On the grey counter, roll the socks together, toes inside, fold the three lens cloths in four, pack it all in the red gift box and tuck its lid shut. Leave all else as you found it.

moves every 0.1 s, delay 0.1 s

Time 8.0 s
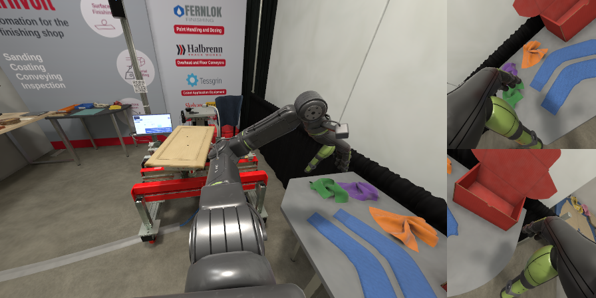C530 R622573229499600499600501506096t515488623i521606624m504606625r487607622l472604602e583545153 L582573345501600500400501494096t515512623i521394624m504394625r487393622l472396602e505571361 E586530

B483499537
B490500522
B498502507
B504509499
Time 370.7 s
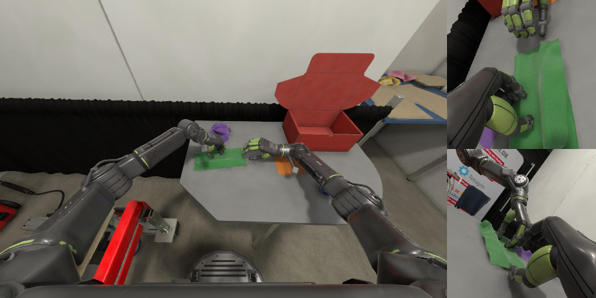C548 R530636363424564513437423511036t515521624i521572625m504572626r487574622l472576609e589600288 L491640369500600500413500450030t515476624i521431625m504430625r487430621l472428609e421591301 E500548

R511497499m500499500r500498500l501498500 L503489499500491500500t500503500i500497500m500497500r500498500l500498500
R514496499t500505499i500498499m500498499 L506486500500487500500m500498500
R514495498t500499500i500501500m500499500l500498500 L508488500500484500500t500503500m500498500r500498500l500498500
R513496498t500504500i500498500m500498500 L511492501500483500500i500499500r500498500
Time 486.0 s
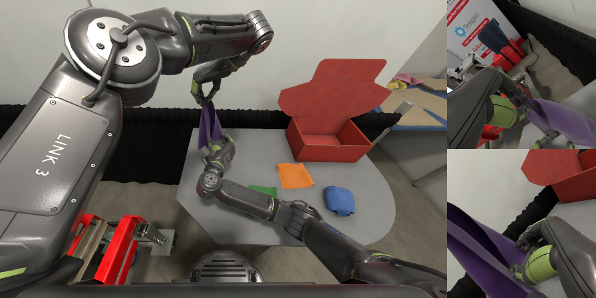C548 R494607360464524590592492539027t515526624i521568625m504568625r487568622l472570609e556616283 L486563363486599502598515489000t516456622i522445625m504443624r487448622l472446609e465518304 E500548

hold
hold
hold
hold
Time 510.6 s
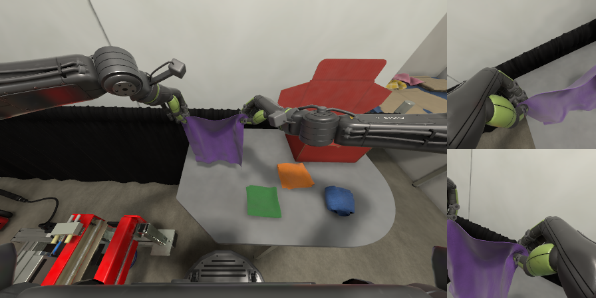C548 R516574350444575534487452587000t516544623i521556626m504549625r487547622l472549609e615536283 L469573349526596500498501400000t514455622i522445625m504443624r487448622l472446609e387529287 E500548

R493491510497506490500e484503518
R493491508497506489500e484508519
R494494505497505488500e483515520
R495495502496505488500i499491497e484520520
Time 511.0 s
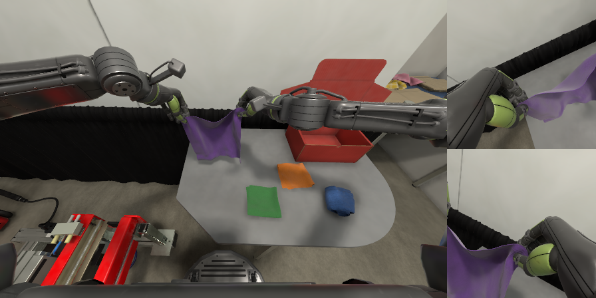C548 R514571354458584535488457589000t516544623i521556626m504548625r487547622l472549609e609537290 L469573349527596500499501400000t514455622i522445625m504443624r487448622l472446609e387529286 E500548

R497498498496504487500e481524520
R499500495496502487500e483525517
R501502491496501488500t500511496e483529515
R503503489496500489500e486529511
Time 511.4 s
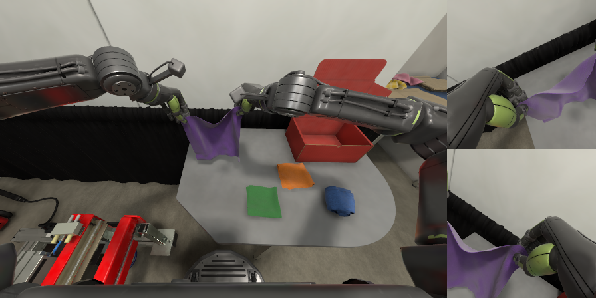C548 R513571354476592531485465593000t516544623i521556626m504548625r487547622l472549609e602547298 L469573349527596500499501400000t514455622i522445625m504443624r487448622l472446609e388529286 E500548

R504505487496498490500e488527508
R504504487497497491500m501496498e489523506 Le501498499
R503504488498497493500t500511495e491519504
R502501491499498495500e493512503
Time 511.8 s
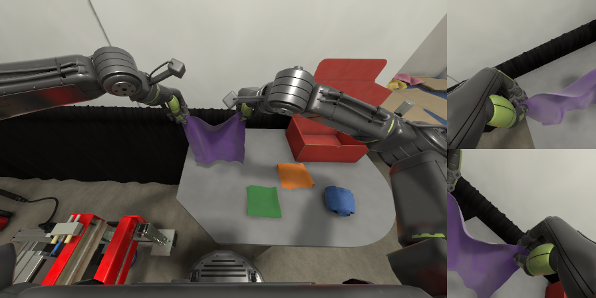C548 R515573348491597524477474594000t516544623i521556626m504549625r487547622l472549609e596560302 L469573349527596500499501400000t514455622i522445625m504443624r487448622l472446609e388528286 E500548

R502501495m500495498
hold
hold
hold
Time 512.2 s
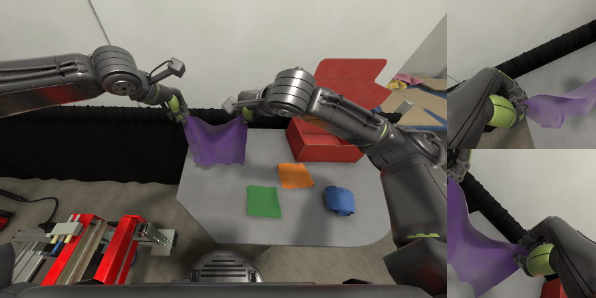C548 R516574347494597524475476594000t516543623i521556626m504548625r487547622l472549609e595561302 L469573349527596500499501400000t514455622i522445625m504443624r487448622l472446609e388528286 E500548

hold
hold
hold
hold
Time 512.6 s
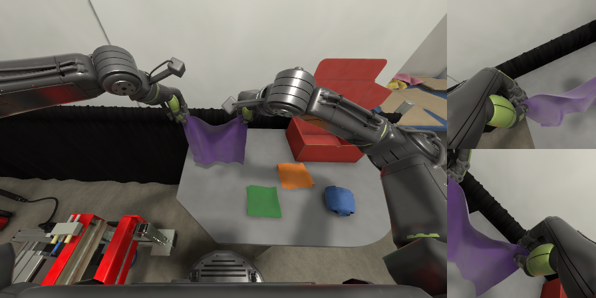C548 R516574347494597524475476594000t516543623i521556626m504548625r487547622l472549609e595561302 L469573349527596500499501400000t514455622i522445625m504443624r487448622l472446609e388528286 E500548

hold
hold
hold
hold
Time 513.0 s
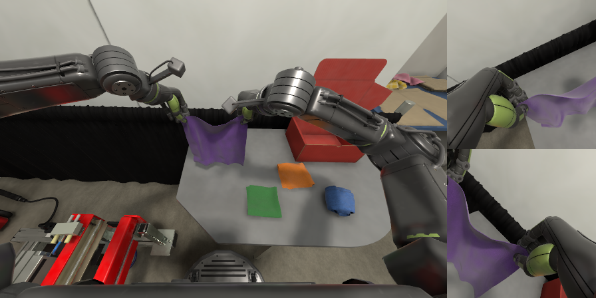C548 R516574347494597524475476594000t516543623i521556626m504548625r487547622l472549609e595561302 L469573349527596500499501400000t514455622i522445625m504443624r487448622l472446609e388528286 E500548

hold
hold
hold
hold
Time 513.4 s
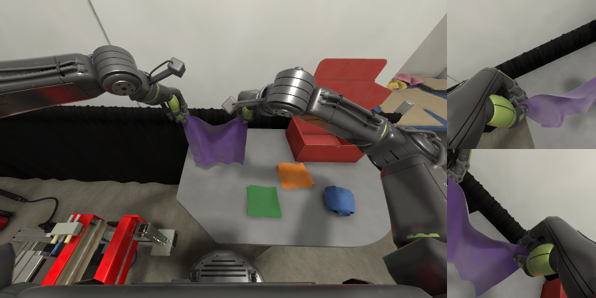C548 R516574347494597524475476594000t516543623i521556626m504548625r487547622l472549609e595561302 L469573349527596500499501400000t514455622i522445625m504443624r487448622l472446609e388528286 E500548

hold
R501499503499502500500 L498499501503502498500
R502499508499504500500 L495499505507504494500
R502501513498506500500 L493500509510505491500
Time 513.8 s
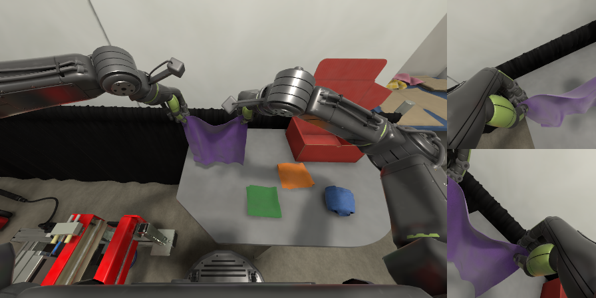C548 R516574348494597523476476594000t516543623i521556626m504548625r487547622l472549609e595561302 L468573349528596501497502400000t514455622i522445625m504443624r487448622l472446609e387529286 E500548

R501502516498507499500 L492501511511505490500
R501503517498506499500 L492501512510505491500
R502504517499504500500 L494501513507504493500
R502506518 L498502515504503494500
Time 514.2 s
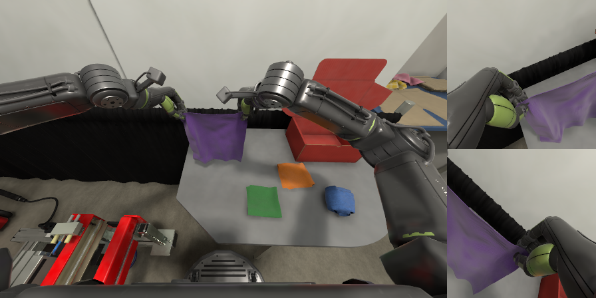C548 R517575355497598520485480597000t516543623i521556626m504548625r487547622l472549609e591561305 L466573355542590513491519402000t514455622i522445625m504443624r487448622l472446609e380538280 E500548

R502508518 L501505517501501496500
R501510516 L501509517500500497500
R501512514 L500513514500500498500
R501515507502500500500 L500516506502500499500
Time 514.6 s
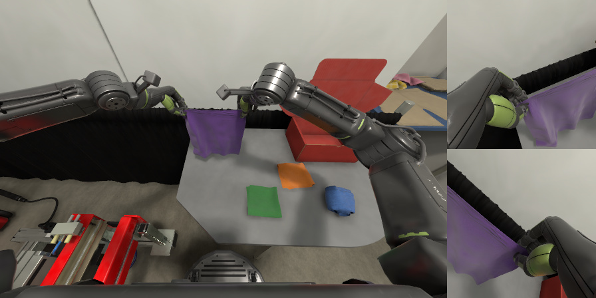C548 R517579363497598520486480597000t516543623i521556626m504548625r487547622l472549609e590564305 L465576363548587514490521403000t514455622i522445625m504443624r487448622l472446609e381541283 E500548

R501518499504501500500 L500518499504500499500
R501518493506501501500 L500518494505500499500e496511497
R501517490506500501500 L500517491506500499500e495512495
R501515487507500501500 L501515486507500500500
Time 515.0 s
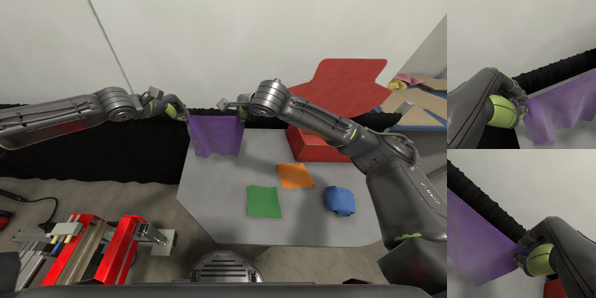C548 R517588363497596526487474596000t516543623i521556626m504548625r487547622l472549609e592570302 L465585363549585518490526404000t514455622i522445625m504443624r487448622l472446609e380546281 E500548

R501513484506500501500 L501513483506500500500
R501511481504500501500 L501510481505500499500
R501511481502500501500 L501511481
R501512482e504505495 L501512482
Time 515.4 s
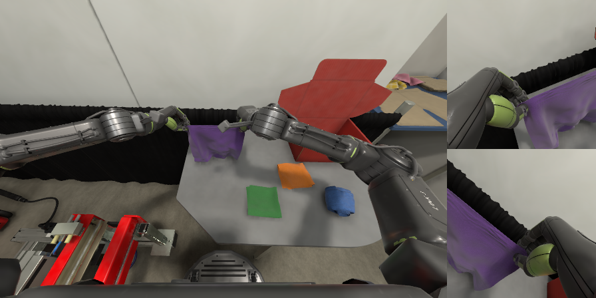C548 R517593358495594533487467593000t516543623i521556626m504548625r487547622l472549609e595574300 L465590358550583525490534406000t514455622i522445625m504443624r487448622l472446609e377551278 E500548

R501512483 L501512483
R501512484 L501512483
R501513484 L500512483
R501513484 L501512484
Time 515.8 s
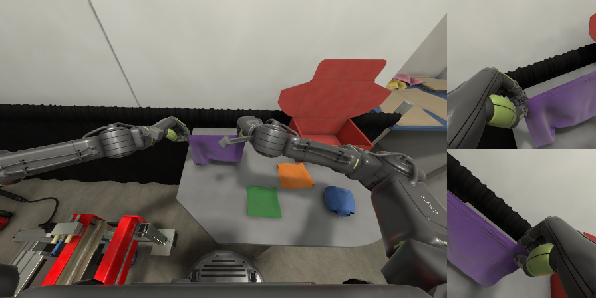C548 R517598351495594534487466593000t516543623i521556626m504548625r487547622l472549609e597577298 L465595350550583525490534407000t514455622i522445625m504443624r487448622l472446609e375555274 E500548

R501513485498500499500 L501513484498500501500
R501513486497500499500 L501513484497500501500
R500513487496500500500 L500513484496500500500
R500514487496500500500 L501513485496500500500
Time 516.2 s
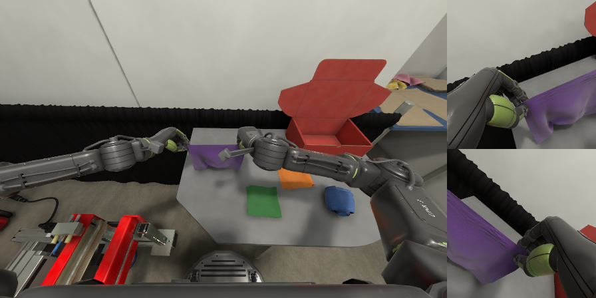C548 R517604344496595531487468594000t516543623i521556626m504548625r487547622l472549609e597580296 L465601344549584524490532406000t514455622i522445625m504443624r487448622l472446609e373558271 E500548

R501514487496500499500 L501514486496500501500
R501514487495500499500 L501514486495500501500e499499499
R501514488494500499500 L501515486494500502500
R501515488493500499500 L501515487493500503500
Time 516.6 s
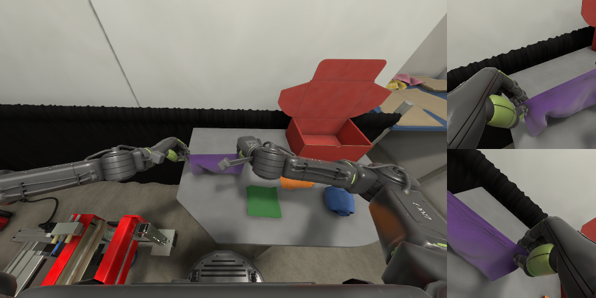C548 R517612338497597524487476596000t516543623i521556626m504548625r487547622l472549609e597584294 L465609337549586517490525404000t514455622i522445625m504443624r487448622l472446609e373559270 E500548

R500515488493500499500 L501515488493500503500
R500512490494500499500 L501511491494500502500
R500509493495500499500e500500501 L501507493496500502500
R501504496 L501503496498500501500
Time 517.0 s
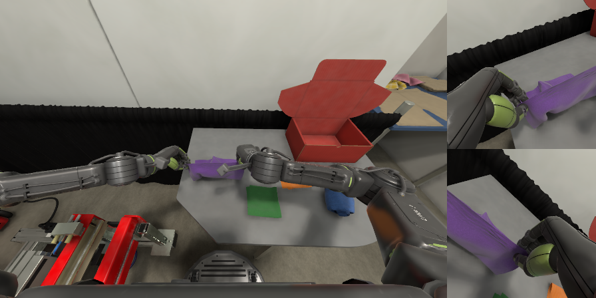C548 R517618334498599515486485598000t516543623i521556626m504548625r487547622l472549609e597585294 L465615333545589509490515402000t514455622i522445625m504443624r487448622l472446609e373560271 E500548

hold
hold
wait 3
R501499500 L501499500
R501499501
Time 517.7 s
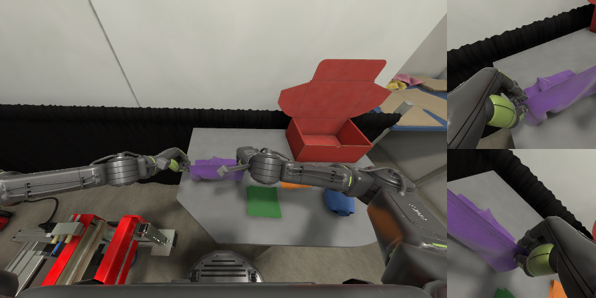C548 R517619333498599513486487598000t516543623i521556626m504548625r487547622l472549609e597585294 L465616332545589508489514402000t514455622i522445625m504443624r487448622l472446609e374560272 E500548

hold
hold
hold
R500499496501500501500 L500499497501500501500
R499499493502500501500 L500499494502499503500
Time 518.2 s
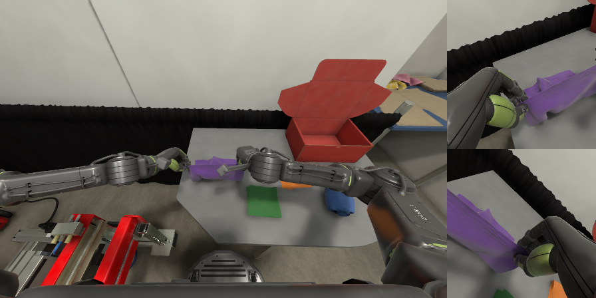C548 R517619334498599513486487598000t516543623i521556626m504548625r487547622l472549609e597585294 L465616332545589508489514402000t514455622i522445625m504443624r487448622l472446609e374560272 E500548

R499500490502500500500 L500499491502499505500
R499500488502500500500 L500500489502499505500
R499500488502500501500 L500501489502499505500
R499500488 L499500489502499505500
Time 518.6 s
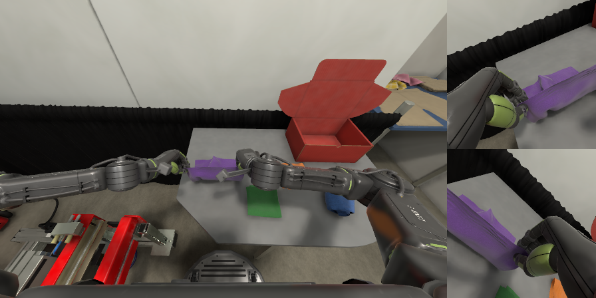C548 R516619330498599516487484598000t516543623i521556626m504548625r487547622l472549609e597587293 L465616329540591511490516402000t514455622i522445625m504443624r487448622l472446609e373560271 E500548

R499501488 L499500489501500504500
R498501488 L499501489500500504500
R498501489 L499501489500499504500
R499501489 L499501489501499504500
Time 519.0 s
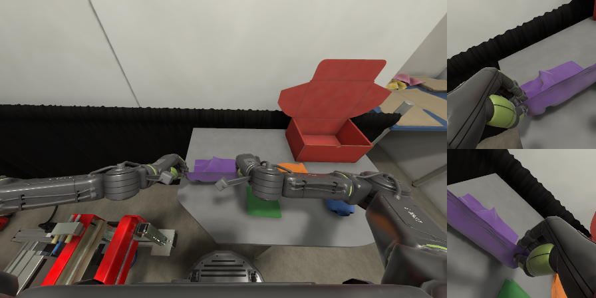C548 R515619326497598517487483598000t516543623i521556626m504548625r487547622l472549609e596589292 L464617325534593513490517402000t514455622i522445625m504443624r487448622l472446609e373561271 E500548

R500501491 L499501492500500503500
R500500493 L500500494500500502500
hold
hold
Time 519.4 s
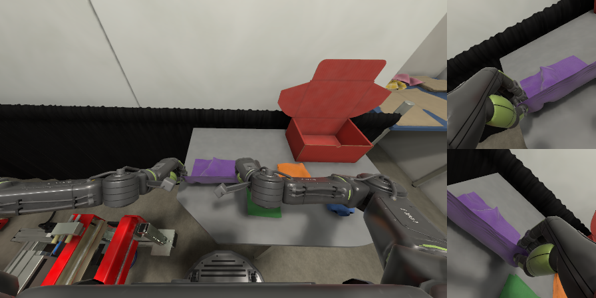C548 R515620322497598517487483598000t516543623i521556626m504548625r487547622l472549609e595590292 L463618322529595514490517402000t514455622i522445625m504443624r487448622l472446609e373561271 E500548

hold
L501499499
hold
hold
hold
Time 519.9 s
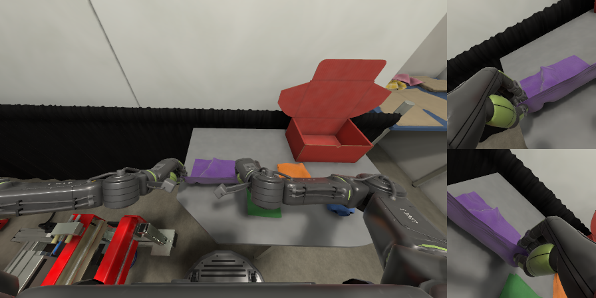C548 R515620322497598517487483598000t516543623i521556626m504548625r487547622l472549609e595590292 L463618322529595514490518402000t514455622i522445625m504443624r487448622l472446609e373562271 E500548

hold
hold
hold
hold
R501500503498501499500 L501500504497500499500
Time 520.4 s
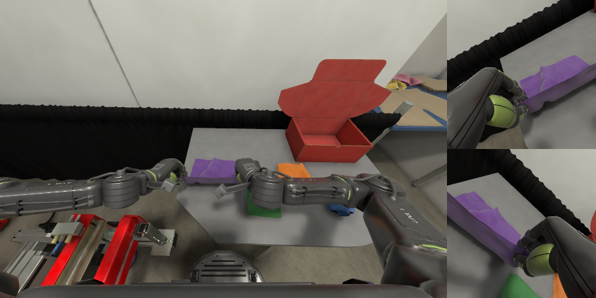C548 R515620322497598517487483598000t516543623i521556626m504548625r487547622l472549609e595590292 L463618322529595514490517402000t514455622i522445625m504443624r487448622l472446609e373562271 E500548

R501501507495502499500 L501500509494500498500
R502501511492503499500e496493507 L501501514491499498500e504490509
R502501513489503498500e495491509 L501501517489499497500
R502501515489503498500e494493508 L502501519488499497500
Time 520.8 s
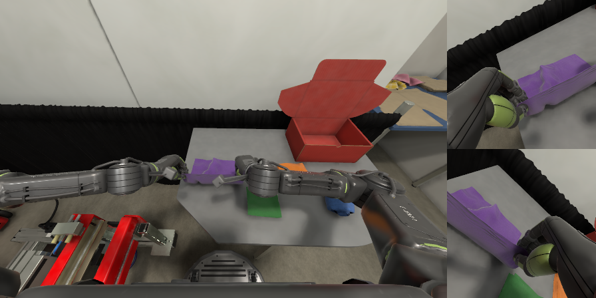C548 R515621326500600506490494599000t516544623i521556626m504548625r487547622l472549609e594588294 L463619327532595502491505401000t514455622i522445625m504443624r487448622l472446609e375558275 E500548

R502502515489503499500e495495507 L502501519489500498500
R502502515489503499500 L502502518489500499500
R502503515489502499500 L502503518489500499500
R503503516490502500500 L502503518490499499500
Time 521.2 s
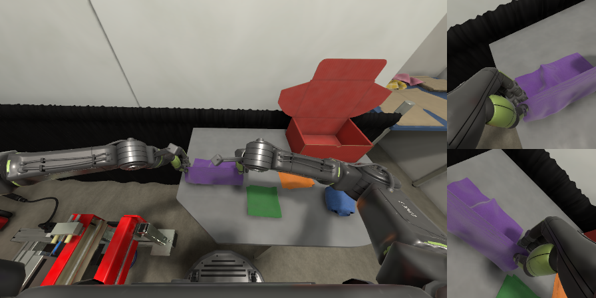C548 R516622332501599489494511599000t516544623i521556626m504548625r487547622l472549609e591585297 L464620335534593486491488401000t514455622i522445625m504443624r487448622l472446609e379555281 E500548

R503504516490502500500 L502503518490499500500
R502505515490501500500 L502504517490500500500
R501505515490501499500 L501505517490500499500
R502506515490502499500 L501506517490499499500
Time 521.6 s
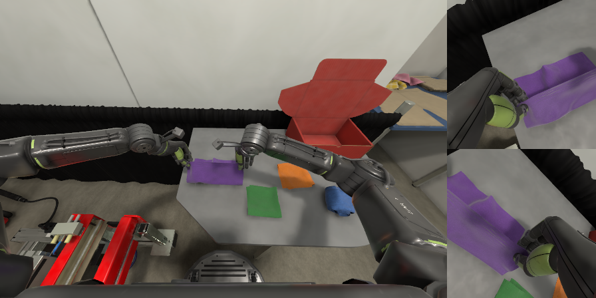C548 R517624338501597475496525597000t516544623i521556626m504548625r487547622l472549609e589585299 L465621341535590474491475404000t514455622i522445625m504443624r487448622l472446609e383554286 E500548

R501506514490502500500 L501507517489499500500e518500519
R502508514490502500500 L502509516489499500500e518502518
R502509513490501500500 L502510515490499499500e518504517
R501510512490501500500 L501511514490499500500e518510515
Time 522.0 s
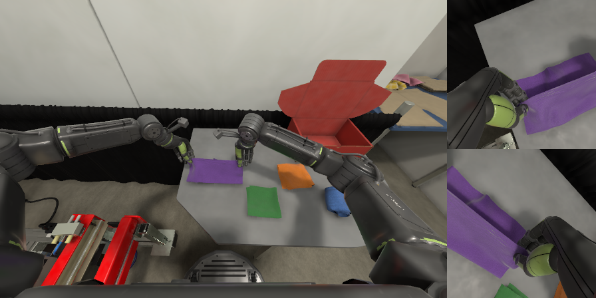C548 R517628344501591458499542591000t516544623i521556626m504548625r487547622l472549609e582584302 L466626349537583458492458410000t514455622i522445625m504443624r487448622l472446609e392556295 E500548

R501509512491501500500 L501509515491500500500e520510516
R501510512491501500500 L501511514491500500500
R501512511491500500500 L500513512492499501500
R501510511493500500500 L501511512493499501500
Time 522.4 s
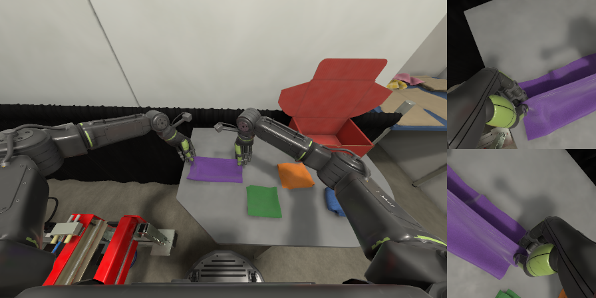C548 R517632349500584446500554584000t516544623i521556626m504548625r487547622l472549609e576583305 L466630355536577447493446416000t514455622i522445625m504443624r487448622l472446609e400560301 E500548

R501512509493500500500 L501512511493500501500
R501510507495500500500 L501510508495500501500
R501506505497500500500 L501507505497500500500
L501502502498500500500
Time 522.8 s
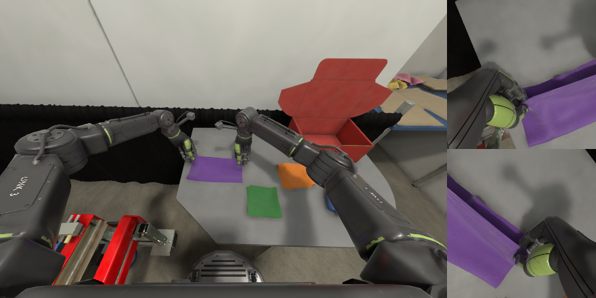C548 R518637353500579439500561579000t516544623i521556626m504548625r487547622l472549609e570583306 L466635359536572441493439421000t514455622i522445625m504443624r487448622l472446609e407564305 E500548

L500500499
hold
hold
hold
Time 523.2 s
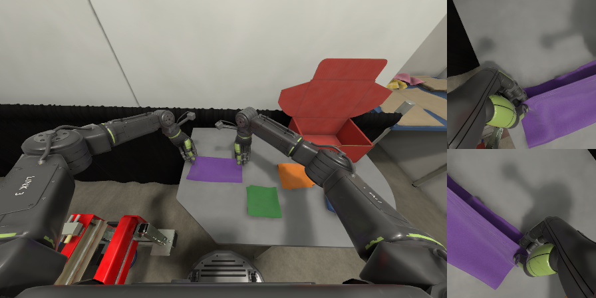C548 R518637353500579439500561579000t516544623i521556626m504548625r487547622l472549609e570583306 L466635359536572440493438422000t514455622i522445625m504443624r487448622l472446609e408564305 E500548

R500501501 L500500501
R500503502 L500502502
R500503503 L501502501
R501502503 L501502501
hold
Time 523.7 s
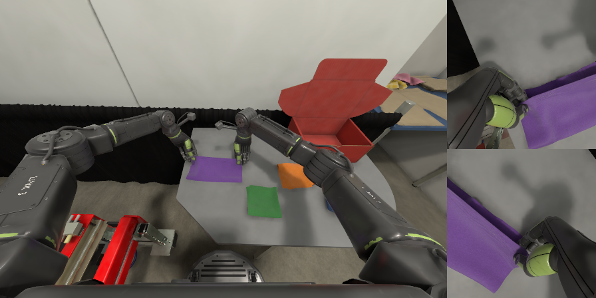C548 R518638354500579439500561579000t516544623i521556626m504548625r487547622l472549609e568583306 L466636359536572440493438422000t514455622i522445625m504443624r487448622l472446609e409565305 E500548

hold
hold
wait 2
R501499498t500511496m500496498 L500498498i499507498
R501498497t500505499i500495498m500501499r500504500l500504500 L500498497t502499500i499504499m500501500r500498500l500498500
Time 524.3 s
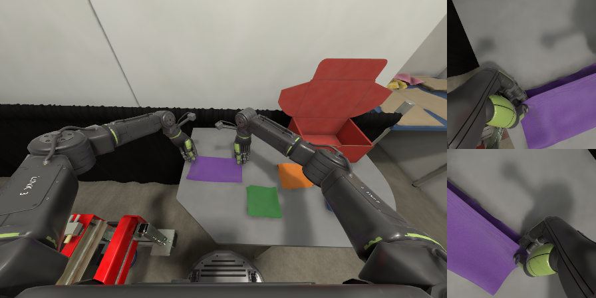C548 R518638355500579439500561579000t516544623i521556626m504548625r487547622l472549609e568583306 L466637360536572440493438422000t514455622i522445625m504443624r487448622l472446609e409565305 E500548

R500497497t499495501i500500499m500508500r500508500l500509500 L500497497t501506502i499498500m500499501r500494500l500494500
R500497497t499491501i500502499m500511500l500511500 L500497497t501513503i500493500m500495501r500492499l500491500
R500497497t498486501i500505499m500513500r500510500l500513500 L501497497t501514502i500492500m500494500r500491500
R501498497t499490501i500505500m500508500r500508500l500506500 L501498497t500511501m500495500r500493500l501494500
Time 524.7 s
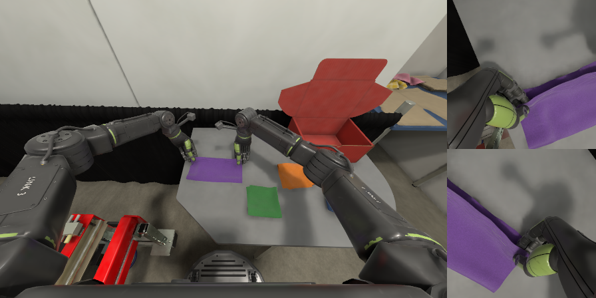C548 R518638354500579439500561579000t516541623i521556625m504554625r487553622l472556609e569583306 L466636359536572440493438422002t515460623i521443625m504442625r487443621l472441609e408565305 E500548

R501498497t500492500i500507500m500507500r500509500l500508500 L501497497t500506500i500495500m500496500r500494501l501495500
R501497497t500496500r500507500
Rt500498500 L500498498r500498500
Rr500502500
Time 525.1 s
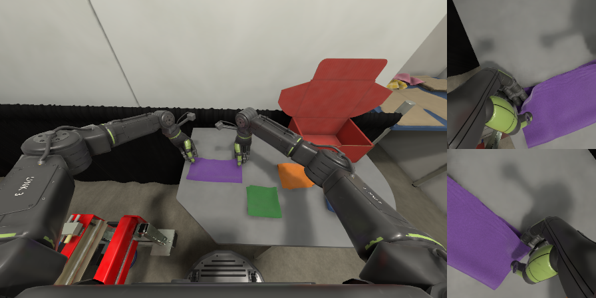C548 R518637353500579439500561579020t515529624i521564625m504565625r487564621l472567610e570583306 L466636358536572440493438422020t515471624i521435625m504436625r487435622l473433609e408564305 E500548

hold
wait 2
R500499502 L500499502501500500500
R501499507502500499500 L499498506502500500500
R502498512503500499500 L498498510504500500500
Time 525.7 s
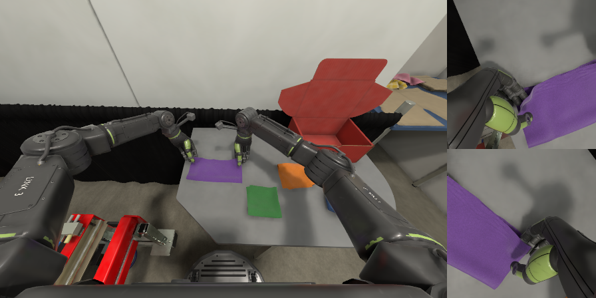C548 R518637353500579439500561579021t515529624i521565625m504565625r487565621l472568609e569583306 L466636359536572441493439421021t515471624i521435625m504436625r487435622l473433609e408564305 E500548

R502498515504500500500 L497498512506501500500
R502497518506499501500 L496497514507501501500
R502495517508498500500t500499500r500501500 L495494514507501502500m500499500l500499500
R501493512508497500500 L494492510508502502500
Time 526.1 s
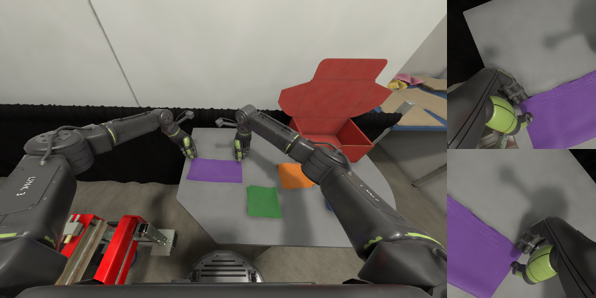C548 R519637361501584445499555584021t515529624i521565625m504565625r487565621l472568609e567581308 L464635365535577447493446416021t515471624i521435625m504436625r487435622l473433609e409564305 E500548

R500492505507496500500t500498500i500502500m500502500r500502500l500502500 L492492504508503502500t500501500i500499500r500499500e493491497
R500491500507496500500 L492491499507503503500m500499500
R500491498506496501500t500497500i500503500m500503500r500502500l500503500 L492489498507503503500t500502500m500499500r500499500l500499500
R500491498506495501500 L493489497507504503500t500501500r500499500
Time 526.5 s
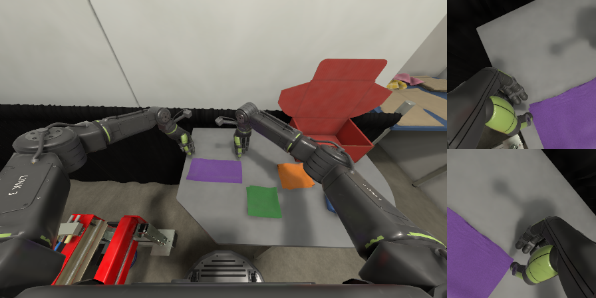C548 R518635364504588453495547588024t515527624i521566625m504566625r487567622l472569609e569581307 L461633368530583454491454412022t515472624i521434625m504435625r487434622l473432609e406561304 E500548

R499489498506495501500t500497500i500503500m500503500r500503500l500503500 L492487498507505503500t500501500i500499500m500499500r500499500l500498500
R499488498505495501500r500502500e508495500 L492486497507506503500t500501500m500499500r500499500
R498487498505495501500t500497500i500503500m500503500r500503500l500503500e508494500 L492485496507506504500i500498500m500498500r500499500
R497486498505494501500 L492483496507507504500t500501500m500499500r500499500
